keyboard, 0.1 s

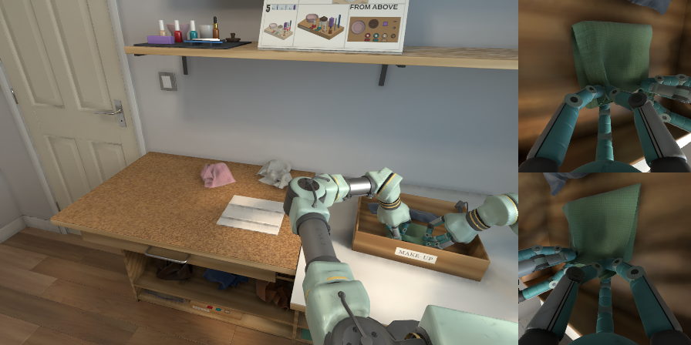R 551 627 711, -41 81 42, 51 58 -63, 0, tips 0 -4 148, 7 4 149, -9 7 149. L 468 626 741, 43 89 14, 88 -45 14, 2, tips 0 9 148, 7 -5 149, -8 -5 149. Base. Camera 666, 0 47 88, 100 -1 0

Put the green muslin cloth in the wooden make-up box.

R> k1 j1 z8 L> z4
